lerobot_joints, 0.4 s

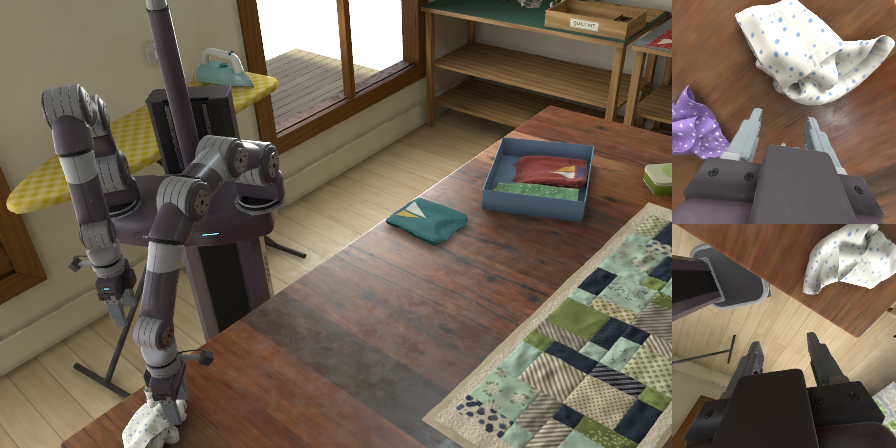R joints -15 8 38 117 0 15 -75, 324 -118 202, 1 0 -100, 100 0 1, 60. L joints -18 57 24 62 1 37 -71, 522 33 94, 0 -1 -100, -100 -1 0, 57. Torso joints 813. Base. Camera 1482 519 1214, -82 -8 -56, -4 100 -9
{"right_j1.pos": -15.1, "right_j2.pos": 8.3, "right_j3.pos": 38.5, "right_j4.pos": 117.4, "right_j5.pos": 0.2, "right_j6.pos": 15.1, "right_j7.pos": -75.1, "right_grip.pos": 64, "left_j1.pos": -18.5, "left_j2.pos": 57.1, "left_j3.pos": 23.8, "left_j4.pos": 62.2, "left_j5.pos": 0.6, "left_j6.pos": 36.9, "left_j7.pos": -71.2, "left_grip.pos": 61, "t1.pos": 813.4, "forward.pos": 0.0, "left.pos": 0.0, "turn_left.pos": 0.0}

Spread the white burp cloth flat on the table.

{"right_j1.pos": -15.1, "right_j2.pos": 8.3, "right_j3.pos": 38.4, "right_j4.pos": 117.4, "right_j5.pos": 0.2, "right_j6.pos": 15.1, "right_j7.pos": -75.2, "right_grip.pos": 64, "left_j1.pos": -15.2, "left_j2.pos": 61.3, "left_j3.pos": 20.9, "left_j4.pos": 57.8, "left_j5.pos": 12.1, "left_j6.pos": 43.2, "left_j7.pos": -69.7, "left_grip.pos": 51, "t1.pos": 813.4, "forward.pos": 0.0, "left.pos": 0.1, "turn_left.pos": 0.0}
